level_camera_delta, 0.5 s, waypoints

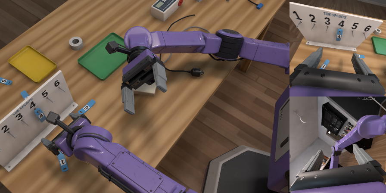R -3 571 359, 9 -17 -98, -72 67 -18, 94. L -244 744 358, -60 63 49, 64 1 77, 94. Base. Camera 1669, 0 85 53, 100 0 0

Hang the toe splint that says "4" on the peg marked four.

done
